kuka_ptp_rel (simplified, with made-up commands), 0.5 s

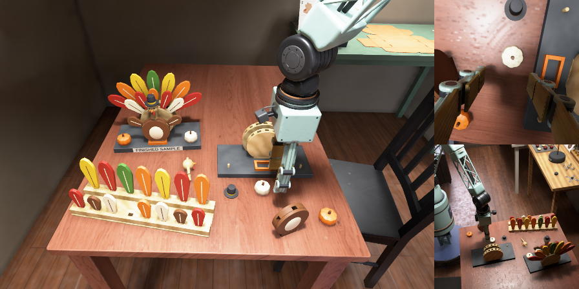R joints 50 31 120 0 28 -51, 436 -492 85, 0 0 -100, 2 -100 0, 76. Torso joints 6. Base. Camera 608 4 616, 0 -76 -65, -100 -1 2

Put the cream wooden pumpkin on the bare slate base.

PTP_REL {A1 -1.69, A2 1.37, A3 -3.04, A4 0.09, A5 1.68, A6 1.11}
GRIP(56.9)
